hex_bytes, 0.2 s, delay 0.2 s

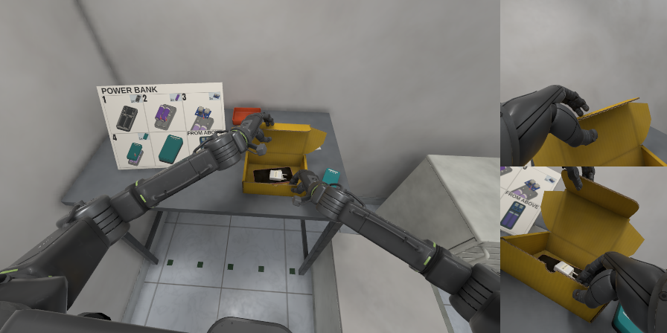R 142 588 403, -31 91 28, 6 -28 96, 3, tips 13 27 104, 20 43 105, 5 42 104, -8 34 48, -18 34 44. L 56 428 490, 59 70 40, -5 53 -85, 33, tips 13 -16 104, 20 -62 105, 4 -62 105, -8 -34 55, -18 -33 50. Base. Head 7 50. Camera 1501, 0 77 64, 100 0 0

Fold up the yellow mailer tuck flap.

7669166D285087B8D4C227FF7F280180081D7FF8028377FB80180682A7FC7F98216717A473473B86F6A7979800800800800800800800800800800800800800800800800800800800800
